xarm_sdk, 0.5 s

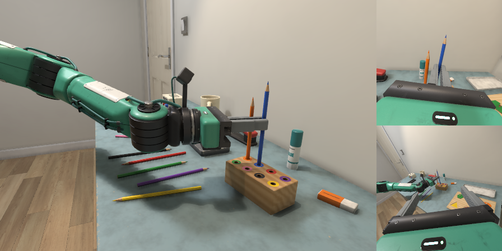R 507 -474 1104, 73 65 -22, 65 -76 -7, 110. L 835 -135 919, 97 -23 0, -23 -97 0, 7. Camera 552 -484 1050, 34 89 -30, 93 -36 0
right.set_servo_cartesian([506.9, -473.8, 1104.2, -162.0, -76.8, 23.2])
right.set_gripper_position(850)
left.set_servo_cartesian([834.7, -134.9, 919.3, -91.6, -89.9, -101.9])
left.set_gripper_position(52)

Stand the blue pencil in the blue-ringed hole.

right.set_servo_cartesian([506.9, -473.8, 1104.3, -162.1, -76.8, 23.4])
left.set_servo_cartesian([834.2, -134.7, 906.8, -99.8, -89.9, -93.7])
left.set_gripper_position(0)
